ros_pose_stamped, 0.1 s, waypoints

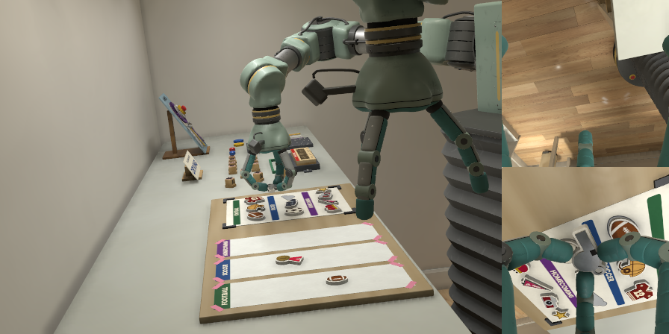R 457 -367 901, 0 0 -100, 36 -93 0, 26, tips 0 -21 132, 18 10 132, -18 10 132. L 530 274 1057, 0 0 -100, 0 -100 0, 142, tips 0 82 147, 71 -41 147, -71 -41 147. Base. Camera 893 867 1251, -29 -93 -22, -94 32 -11
right_pose: {position: {x: 0.4565, y: -0.3670, z: 0.9012}, orientation: {x: -0.983, y: -0.183, z: -0.001, w: 0.000}}
right_gripper: {position: 0.0255}
right_thumb: {thumb_x: 0.0000, thumb_y: -0.0211, thumb_z: 0.1317}
right_index: {index_x: 0.0183, index_y: 0.0101, index_z: 0.1319}
right_middle: {middle_x: -0.0177, middle_y: 0.0099, middle_z: 0.1318}
left_pose: {position: {x: 0.5303, y: 0.2737, z: 1.0571}, orientation: {x: 1.000, y: 0.000, z: -0.001, w: 0.000}}
left_gripper: {position: 0.1421}
left_thumb: {thumb_x: 0.0000, thumb_y: 0.0820, thumb_z: 0.1466}
left_index: {index_x: 0.0711, index_y: -0.0411, index_z: 0.1465}
left_middle: {middle_x: -0.0711, middle_y: -0.0411, middle_z: 0.1465}
base: {forward: 0.0000, left: 0.0000, turn_left: 0.000}

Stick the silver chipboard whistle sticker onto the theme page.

right_pose: {position: {x: 0.4004, y: -0.4587, z: 0.9048}, orientation: {x: -0.961, y: -0.278, z: -0.002, w: 0.001}}
right_gripper: {position: 0.0112}
right_thumb: {thumb_x: 0.0000, thumb_y: -0.0192, thumb_z: 0.1310}
right_index: {index_x: 0.0135, index_y: 0.0083, index_z: 0.1300}
right_middle: {middle_x: -0.0127, middle_y: 0.0079, middle_z: 0.1298}
left_pose: {position: {x: 0.5306, y: 0.2744, z: 1.0568}, orientation: {x: 1.000, y: 0.000, z: 0.000, w: 0.000}}
base: {forward: 0.0000, left: -0.0003, turn_left: 0.000}
